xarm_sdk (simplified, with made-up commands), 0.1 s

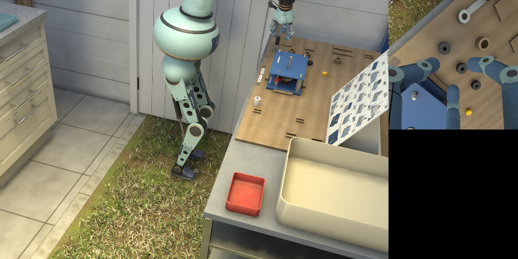R 403 -67 987, 6 33 -94, 91 36 18, 40, tips 0 -28 146, 24 14 147, -24 14 146. Base. Camera 460 -1946 1755, -18 79 -59, 96 27 8
arm.set_servo_cartesian([402.7, -66.9, 986.7, 169.0, -16.2, 114.8])
arm.set_gripper_position(240)
arm.move_thumb(0.0, -28.1, 146.4)
arm.move_index(24.4, 14.2, 146.7)
arm.move_middle(-24.3, 13.8, 146.5)
base.move(0.0, 0.0, 0.0)

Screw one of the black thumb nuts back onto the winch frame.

arm.set_servo_cartesian([409.9, -54.6, 962.1, 172.4, -6.9, 132.1])
arm.move_thumb(0.0, -28.6, 146.9)
arm.move_index(24.3, 14.2, 146.8)
arm.move_middle(-24.2, 14.3, 147.2)
base.move(-0.1, -0.2, 0.0)
